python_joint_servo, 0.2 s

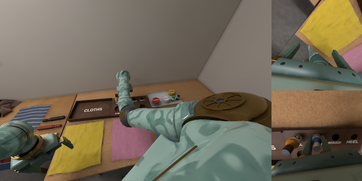R joints 53 -14 46 70 99 120 128, 542 -339 53, 1 -1 -100, -41 -91 0, 29. L joints 83 36 -93 111 108 -102 107, 416 132 135, 0 0 -100, -1 -100 0, 110. Torso joints 360. Base. Head -43 43. Camera 118 -56 602, 54 -50 -68, -68 -73 0
right.servo_j([0.917, -0.247, 0.801, 1.229, 1.719, 2.103, 2.230])
right.gripper.move(0.029)
left.servo_j([1.449, 0.632, -1.616, 1.943, 1.883, -1.774, 1.869])
left.gripper.move(0.110)
torso.move(0.360)
base.move(0.000, 0.000, 0.000)
head.move(-0.750, 0.749)

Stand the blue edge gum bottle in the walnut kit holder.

right.servo_j([0.916, -0.246, 0.801, 1.226, 1.723, 2.098, 2.226])
right.gripper.move(0.039)
left.servo_j([1.449, 0.631, -1.616, 1.942, 1.884, -1.775, 1.869])
head.move(-0.749, 0.750)
